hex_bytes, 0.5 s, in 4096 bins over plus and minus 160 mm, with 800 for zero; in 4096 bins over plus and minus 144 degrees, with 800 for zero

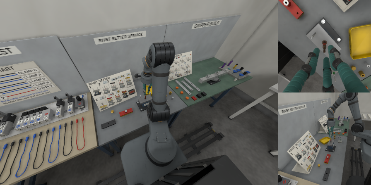R 61 620 546, 0 100 0, -41 0 91, 27. Camera 822, 0 75 66, 100 0 0

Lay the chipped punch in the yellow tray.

805806AC0800800800CA3
